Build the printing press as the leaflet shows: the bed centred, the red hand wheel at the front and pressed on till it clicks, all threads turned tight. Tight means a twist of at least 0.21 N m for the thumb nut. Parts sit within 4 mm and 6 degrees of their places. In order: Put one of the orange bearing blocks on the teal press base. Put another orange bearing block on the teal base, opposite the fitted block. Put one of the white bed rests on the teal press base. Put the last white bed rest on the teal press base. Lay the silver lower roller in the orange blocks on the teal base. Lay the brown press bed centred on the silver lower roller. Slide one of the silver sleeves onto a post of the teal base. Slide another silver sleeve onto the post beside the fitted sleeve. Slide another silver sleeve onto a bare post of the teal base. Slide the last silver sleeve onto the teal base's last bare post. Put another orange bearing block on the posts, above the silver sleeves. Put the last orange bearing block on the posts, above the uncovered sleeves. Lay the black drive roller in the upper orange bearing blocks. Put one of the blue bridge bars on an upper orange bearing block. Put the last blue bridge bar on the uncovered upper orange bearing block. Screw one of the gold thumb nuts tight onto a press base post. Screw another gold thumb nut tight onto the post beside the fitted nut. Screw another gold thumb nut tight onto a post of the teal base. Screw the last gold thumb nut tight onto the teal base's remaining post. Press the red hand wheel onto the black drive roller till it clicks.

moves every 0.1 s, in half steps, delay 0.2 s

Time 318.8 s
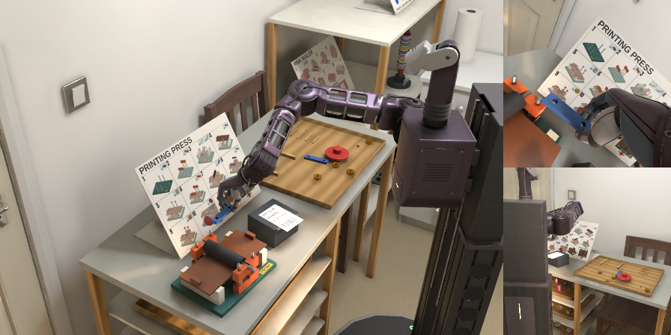C533 R484750582496600496417499556015t513525604i520553605m506553605r492534548l482534543e540685629

R455510443499504503500
R473516465
R487516482
R497512495
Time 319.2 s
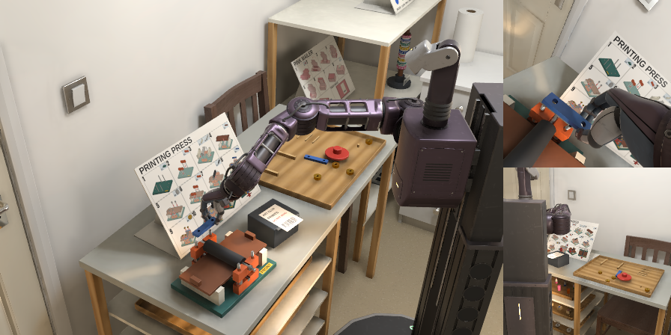C533 R474751568496600496419499559015t513525604i520553605m506553605r492534548l482534543e538691607

hold
hold
R502498499
hold
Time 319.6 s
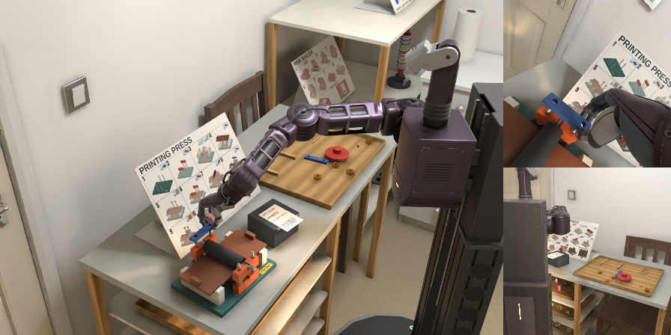C533 R473753567495600496419498559015t513525604i520553605m506553605r492534548l482534543e538692606

hold
hold
hold
R503498498
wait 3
R502500499503502501500
R503504498504502502500
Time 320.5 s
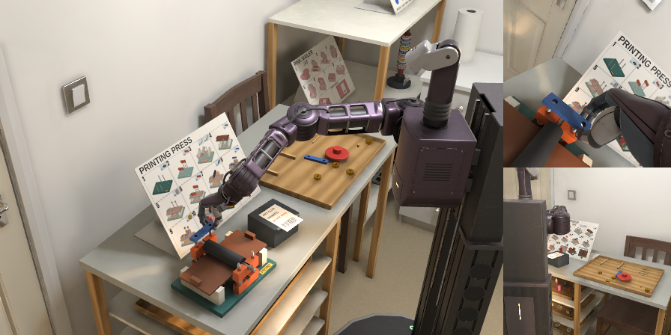C533 R473753567495600496419498559015t513525604i520553605m506553605r492534548l482534543e538692606

R503506498503500505500e500516500
R503504498503500505500e499520503
R503506501e500520504
R503510498
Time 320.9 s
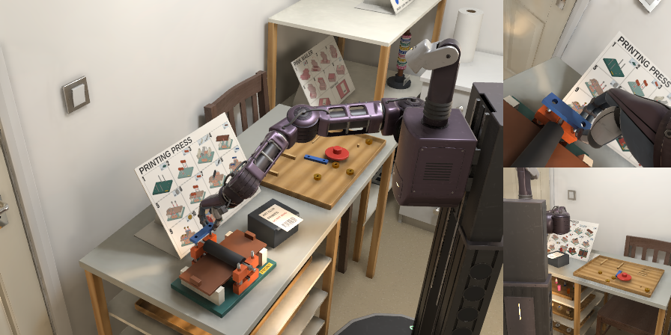C533 R473753567493600498419496559015t513525604i520553605m506553605r492534548l482534543e538693605

R502508499
R502510499
hold
hold
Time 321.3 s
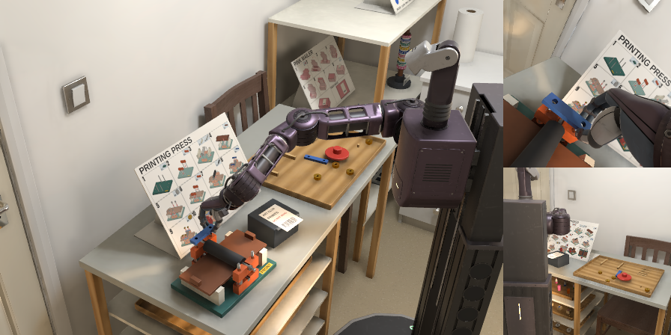C533 R473755567492600499420495559015t513525604i520553605m506553605r492534548l482534543e538696605

hold
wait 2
R502498499499500498500
R502498499498502497500
R502500499
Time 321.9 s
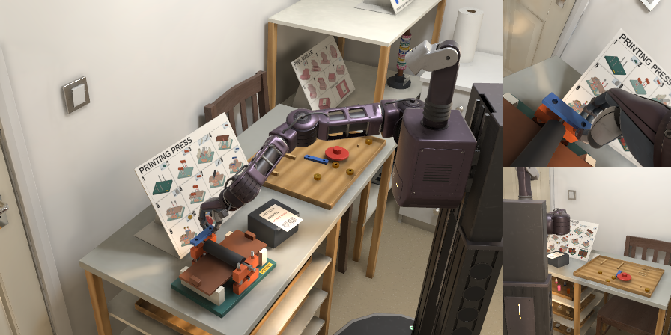C533 R473756567492600499420495559015t513525604i520553605m506553605r492534548l482534543e538697605

R502504499
R502508499
R502510499
R502510499
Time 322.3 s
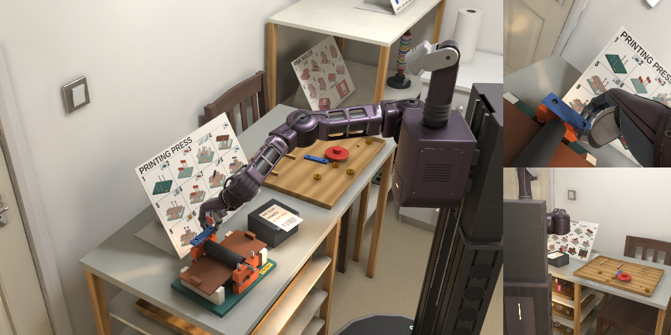C533 R473757567494600498420497560015t513525604i520553605m506553605r492534548l482534543e538697605

R502508499
R502506499500498500500e501512502
Re502514503
R503500501500500500500
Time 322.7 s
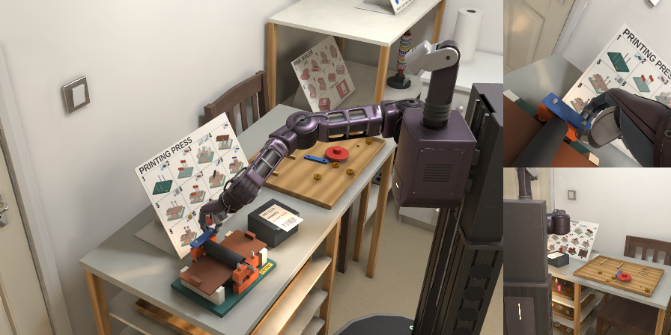C533 R473759567494600498420497560015t513525604i520553605m506553605r492534548l482534543e538698605

R503500501500504500500
R502500499500506500500
R499500498
R499498498501498502500
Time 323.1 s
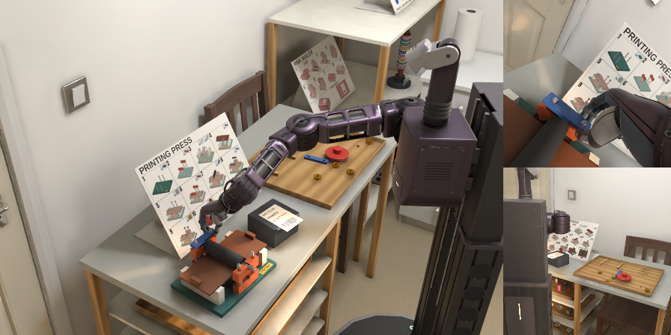C533 R473759567494600498420497561015t513525604i520553605m506553605r492534548l482534543e538700605

R501500497501492502500
R502504499500496500500
R504508500
R503506498500502500500
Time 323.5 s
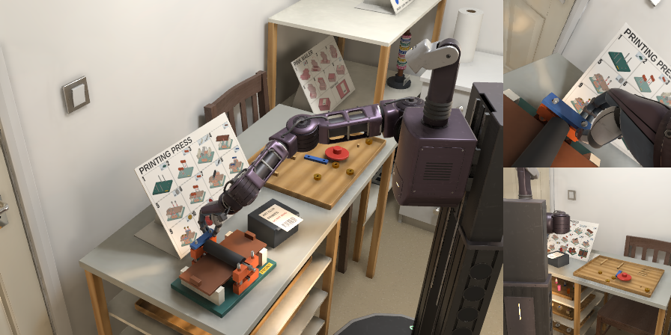C533 R473760567494600498419496559015t513525604i520553605m506553605r492534548l482534543e538701605

hold
R502500499
hold
hold
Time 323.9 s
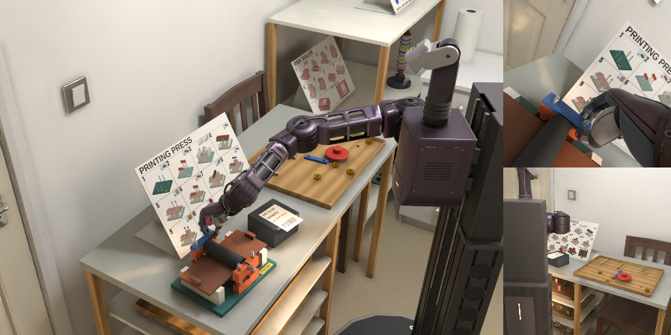C533 R473761567494600498420496560015t513525604i520553605m506553605r492534548l482534543e538701604

Rt501507498i499496499m500497499r500501500
Rt500499500i500499500m500499500r500500499
Rt500498500i500502500m500502500r500499500
Rt500496500i500504500m500504500r500499500
Rt500495500i500507500m500507500r500500502l500500501
Rm500506500r500500503
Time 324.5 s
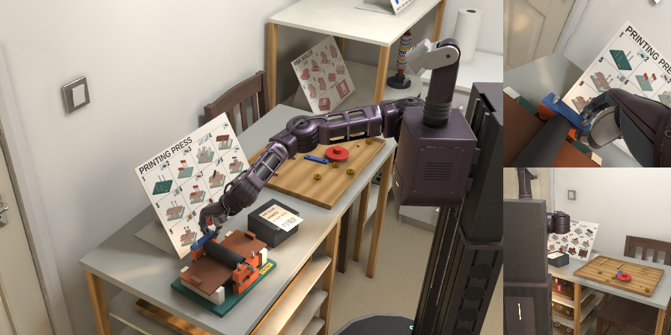C533 R473761567494600498420497560018t513523604i520554605m506553605r492534547l482534543e538701604

Rr500500506l500499504
hold
R503490501
R506476506500498500500r500500502
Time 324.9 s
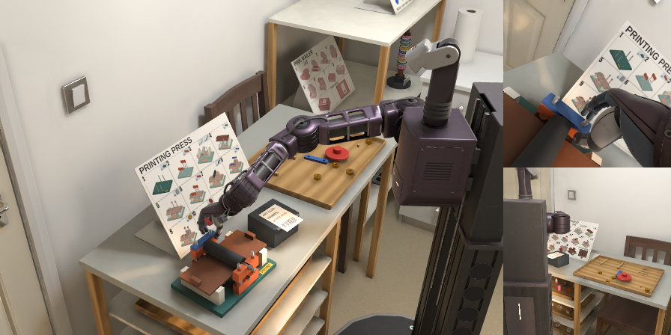C533 R473761567494600498420497560029t513518604i520560605m506560605r492534552l482533546e538701604

R518464524500490500500r500500502l501500501e493454549
R535460556500478500500
R552472588502470499500l500500501
R563490602501464497500l500500501
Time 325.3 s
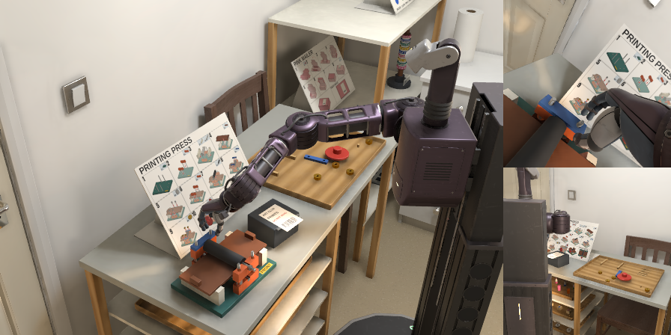C533 R474757568494600498419496558030t513518604i520561605m506561605r492534555l482533547e538698608

R568504606501462497500l500500502
R568510606501460497500
R568512606501460497500
R567514604501460497500
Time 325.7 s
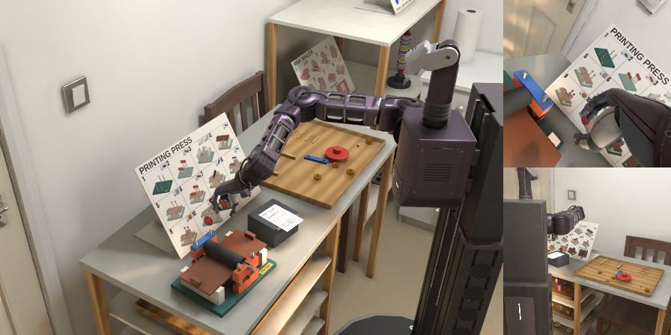C533 R484754586495600497408496539030t513518604i520561605m506561605r492534555l482533549e541691635

R568512601501462497500
R568512601502462499500
R566512602502462499500
R565512601502462499500
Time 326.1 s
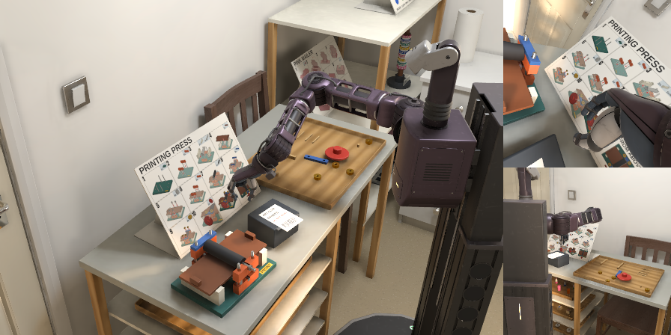C533 R498757609497600496401498511030t513518604i520561605m506561605r492534556l482533550e560691666

R565512601502462499500
R566512602502462499500
R565512604502460499500
R562512603502462499500
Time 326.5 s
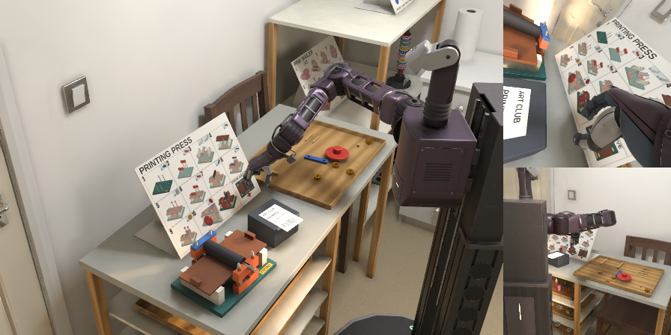C533 R509759627498600497401498488030t513518604i520561605m506561605r492534556l482533550e576691678

R563512605503462501500
R564512606503462501500
R565512604503460501500
R565512604502460499500
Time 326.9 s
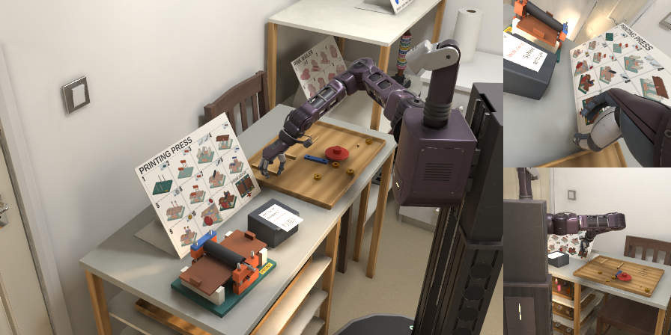C533 R521762647500600498407499464030t513518604i520561605m506561605r492534556l482533550e597691686

R563512602502460499500
R562512600503460501500
R563512602503458501500
R563510602503458501500
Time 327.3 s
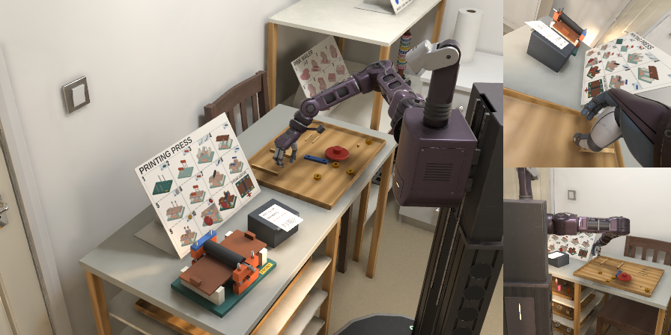C533 R533764668500600498419499442030t513518604i520561605m506561605r492534556l482533550e611694688

R562512600503460501500
R561516598503462501500
R555520588503464501500
R547524575503470501500
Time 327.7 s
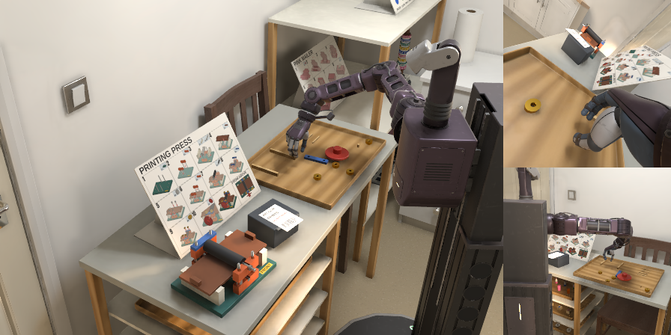C533 R547767691500600499439499420030t513518604i520561605m506561605r492534556l482533550e613695688

R533526553503478498500
R518526529503488498500
R509520511502494499500
R503510501
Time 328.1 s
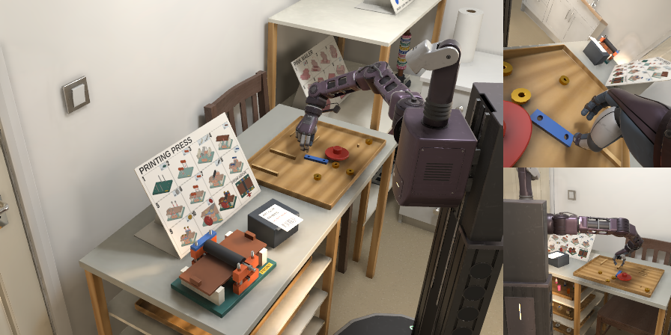C533 R555772704499600500454499411030t513518604i520561605m506561605r492534556l482533550e605696688

hold
hold
hold
hold
hold
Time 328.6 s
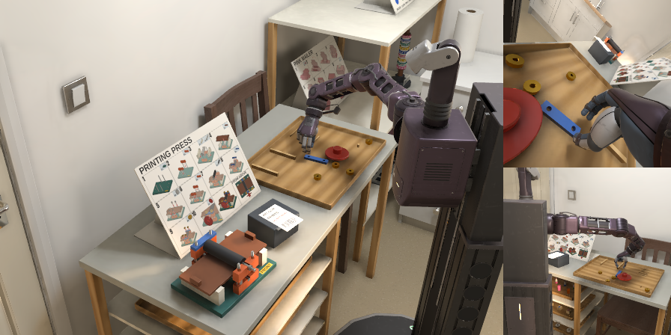C533 R555774705499600500456500410030t513518604i520561605m506561605r492534556l482533550e604697688

hold
R500498496
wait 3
R501504497
R499510498
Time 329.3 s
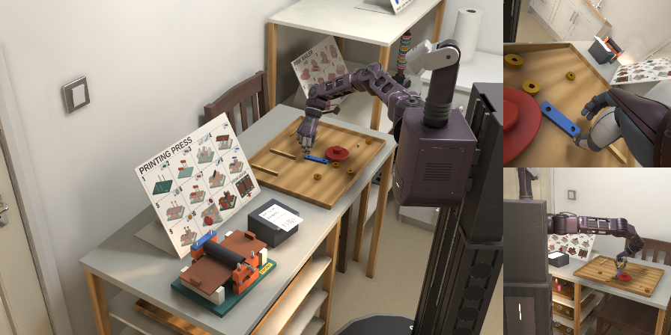C533 R555774705499600500456500410030t513518604i520561605m506561605r492534556l482533550e604697688

R498512497501498497500
R498512497
R501518497
R502526499e485522495
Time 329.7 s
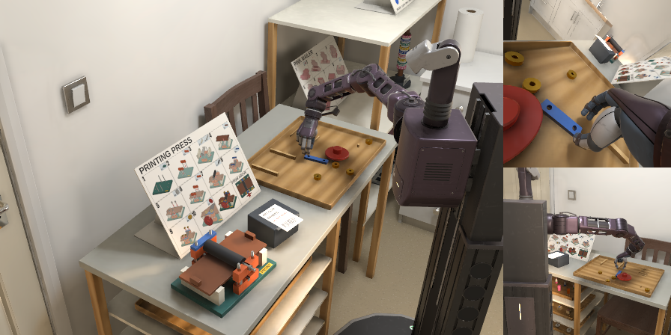C533 R555776705501600500457500410030t513518604i520561605m506561605r492534556l482533550e602698687

R501528497e487524494
R501524497t500504500i500495500m500495500e490522495
R501516497
R501508497t500504500i500495500
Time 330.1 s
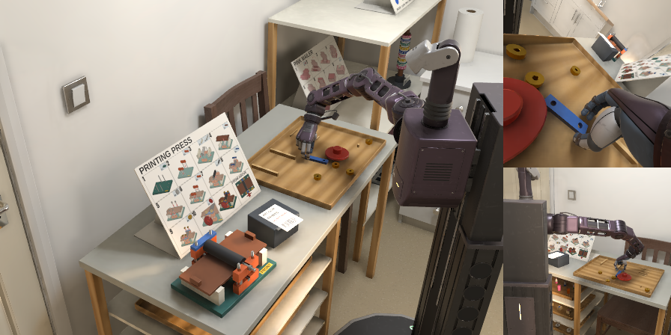C533 R555781705501600500456500410030t513518604i520560605m506561605r492534556l482533550e600701687

R501502497t500504500i500495500m500495500
R501500497
Rt500503500
Rt500502500m500499500
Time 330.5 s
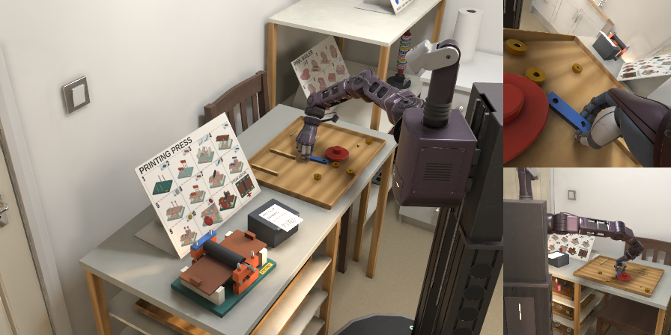C533 R555783705501600500457500410019t513523604i520554606m506554605r492534556l482533550e599702686

Rt500508498i499495498m499497498r500500498l500500499
Rt501514495i499492497m499494497l500500498
Rt501515495i499492497m499493497r500500497l501500498
Rt502515495i499492497l501500498
Ri499492498m500493498r500500498l501500498
R497492492500502500500r500500498
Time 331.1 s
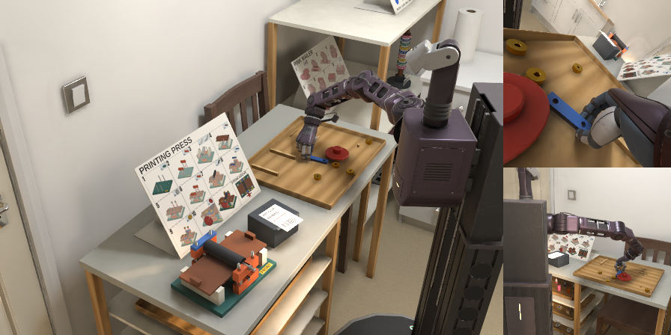C533 R555783705501600500456500410015t513525604i520552605m505553605r492534553l482533548e599702686

R493484481r500500498l500500498
R487470461500510500500
R486458436500520500500r500500498l500500498
R487452419500532500500
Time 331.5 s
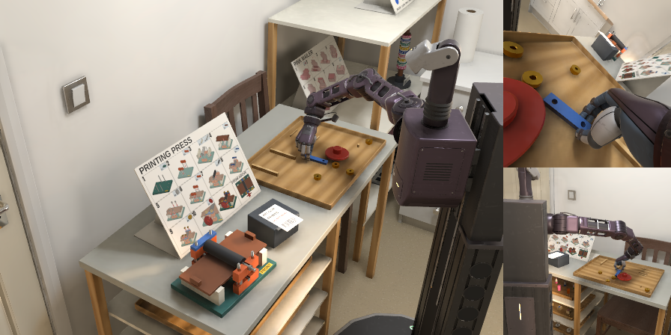C533 R554781703501600500455500410015t513525604i520552605m505553605r492534551l483533546e600701687

R492456411498536501500
R495462413497540499500r500501498l500501499
R498468417497540499500
R499472418497542499500
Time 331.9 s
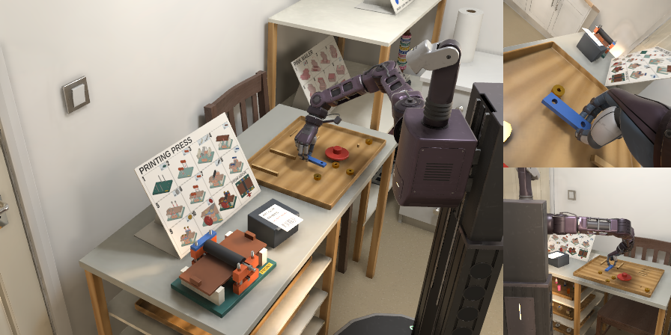C533 R552772687501600500436501423015t513525604i520553605m505553605r492534549l482533544e618694688

R501474419497542499500
R501472419497542499500
R501472419497540499500t501514496i498491497r499501499l500501499
R501474419497540499500
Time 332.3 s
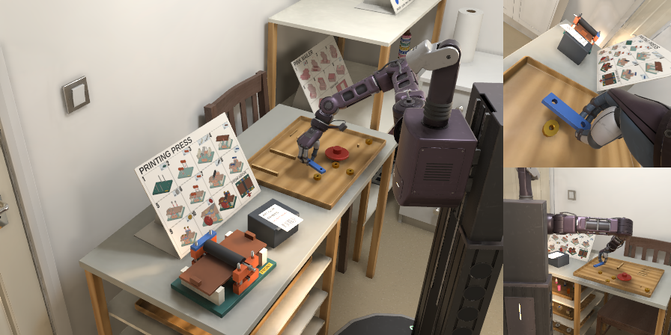C533 R552768674501600499419501441015t513525604i520553605m505553605r492534548l482534544e626692688

R500478417497538499500
R499482418497536499500
R497488424497530499500
R497494438497522499500
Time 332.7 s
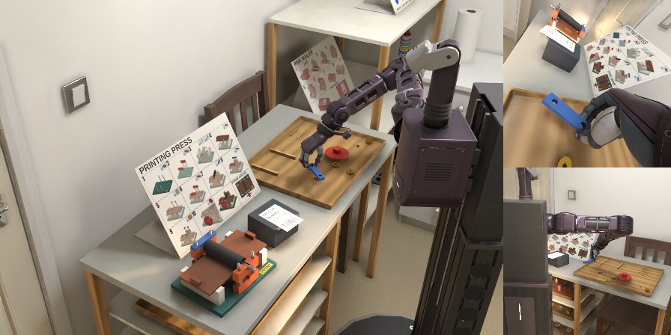C533 R553763658502600498407501464015t513524604i519552605m505552605r491535547l482535543e629688687

R499500456497514499500
R499502475
hold
hold
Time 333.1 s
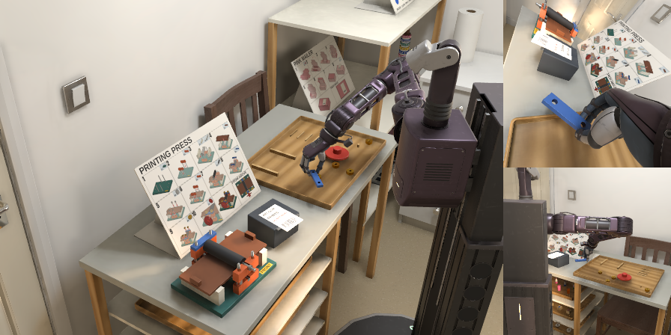C533 R553762648501600497403501476015t513524604i519552605m505552605r491535547l482535543e627690688

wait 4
R499502498
hold
R499500498
hold
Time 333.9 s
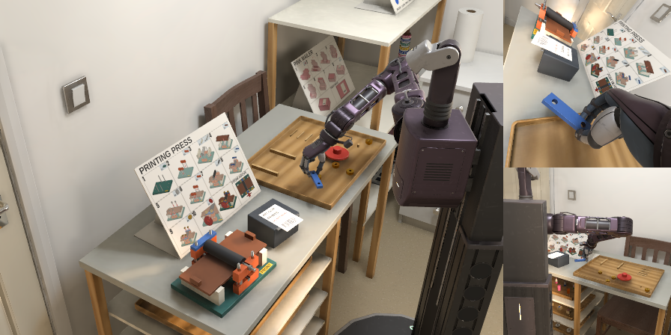C533 R553763647501600496403501477015t513524604i519552605m505552605r491535547l482535543e626691688

hold
hold
Rt500515495i500492497r500501500 B499506500
B498517500
B497529499
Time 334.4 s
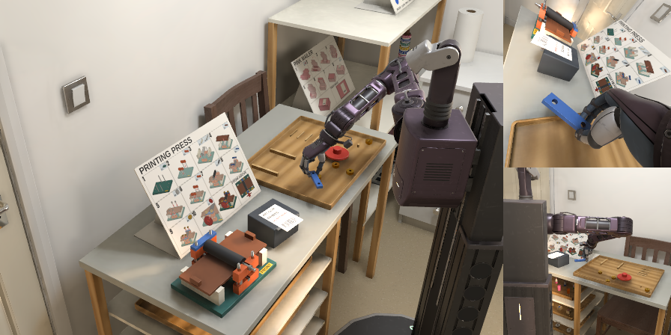C533 R553763647501600496403501477015t513524604i519552605m505552605r491535547l482535543e626691688

B496540499
B495549499
R501500497501500502500 B494557499
R501500497 B493562499
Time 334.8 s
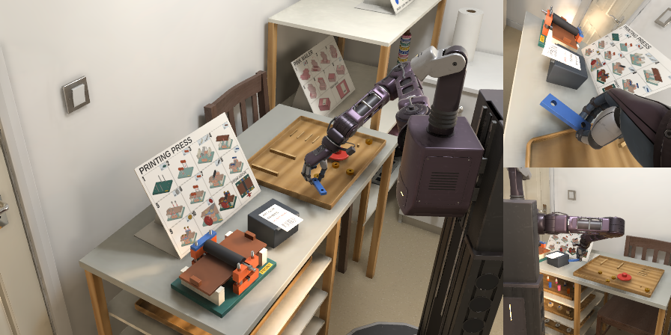C533 R553763634501600496403501477015t511524604i521552605m505552605r491536547l482535543e627691677

B493566499
Rt503515496i498493498m500493497 B493567499
B493566499
B493562499
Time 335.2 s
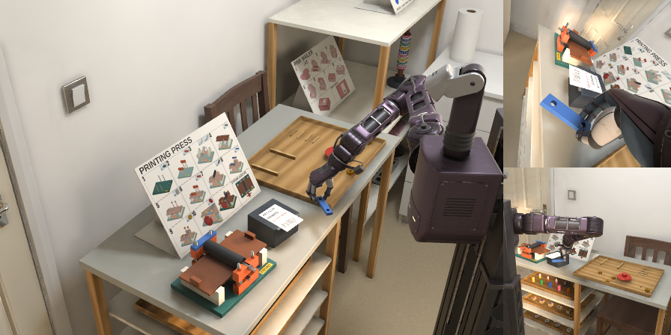C533 R555763608501600497403500477015t511524604i521552605m505552605r491536547l482535543e629691651

B494556499
B495548499
B496539499
B497528499
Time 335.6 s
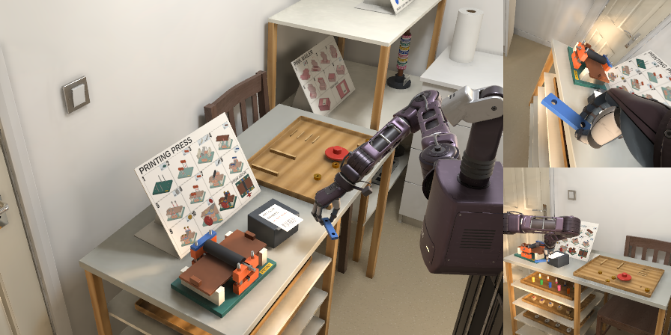C533 R557763582501600497403500477015t513524604i520552605m506552605r491536547l482535543e631691625

B499516500
hold
hold
hold
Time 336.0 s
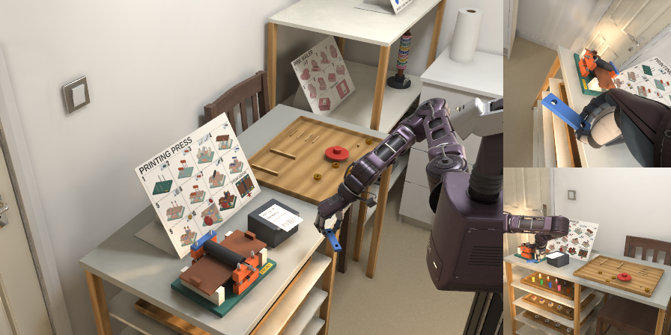C533 R558763571501600497403500478015t513524604i520552605m506552605r491536547l482535543e631691612

hold
hold
hold
hold
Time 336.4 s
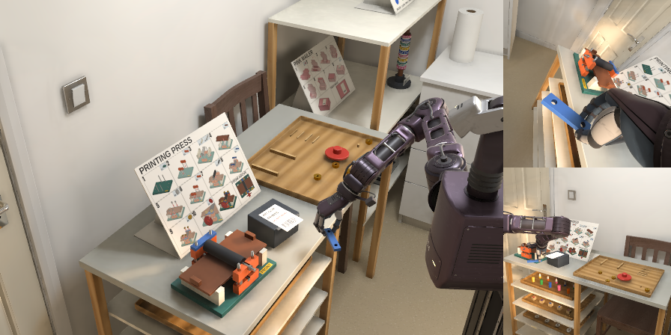C533 R557763572501600497403500478015t513524604i520552605m506552605r491536547l482535543e631691612

hold
R488496491500502500500
R471490483500506500500
R446484470500516500500
R426480461500526500500
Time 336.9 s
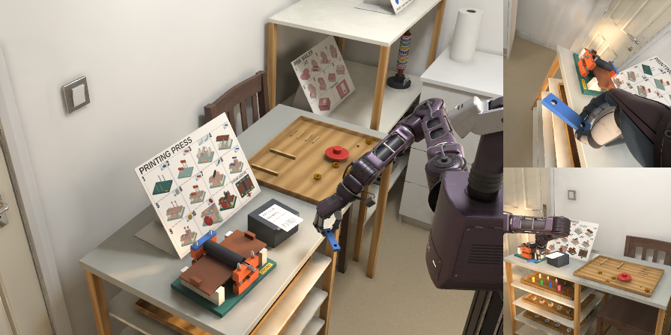C533 R556762571501600497402500478015t513524604i520552605m506552605r491536547l482535543e631691612

R414476457500534500500
R414476457500538500500
R417476458500540500500
R421478457498540501500
